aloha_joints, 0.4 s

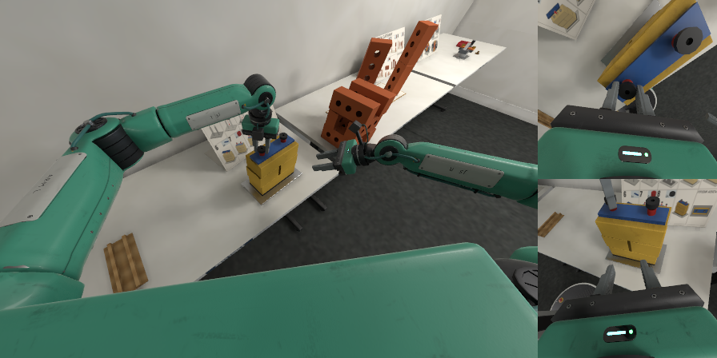R joints 61 77 -78 124 -83 29 -27, 519 -236 228, 41 70 -59, 87 -50 1, 47. L joints 82 10 -83 83 -99 95 52, 601 -47 236, 1 0 -100, -34 -94 0, 30. Torso joints 639. Base. Camera 128 -12 691, 59 -8 -80, -13 -99 0
[1.436, 0.172, -1.445, 1.446, -1.725, 1.653, 0.909, 0.28, 1.065, 1.337, -1.355, 2.156, -1.452, 0.498, -0.467, 0.43, 0.639, 0.000, 0.000, 0.000]

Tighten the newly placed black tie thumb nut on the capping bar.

[1.458, 0.176, -1.481, 1.445, -1.696, 1.621, 0.076, 0.19, 1.065, 1.336, -1.355, 2.155, -1.451, 0.499, -0.468, 0.43, 0.639, 0.000, 0.000, 0.000]
